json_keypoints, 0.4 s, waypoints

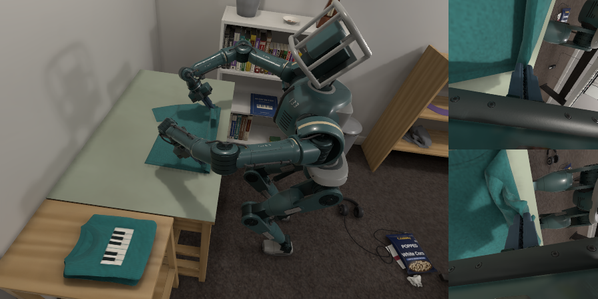R 453 -190 79, -62 0 -79, -79 -1 62, 3. L 434 160 47, -66 1 -75, -75 -1 66, 4. Base. Camera 333 852 826, 2 -71 -71, -99 -12 9
{"right": {"points": [526.6, -189.3, 173.7, 461.9, -189.6, 71.9, 443.6, -189.8, 86.2]}, "left": {"points": [513.0, 158.8, 137.7, 425.4, 159.8, 54.8, 443.2, 160.0, 39.4]}, "base": [0.0, 0.0, 0.000]}

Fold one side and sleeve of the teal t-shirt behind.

{"right": {"points": [502.1, -190.5, 180.5, 436.1, -190.7, 79.8, 419.7, -190.8, 92.7]}, "left": {"points": [502.7, 158.3, 142.3, 416.5, 159.0, 58.0, 433.6, 159.1, 43.5]}, "base": [0.0, -0.3, 0.000]}
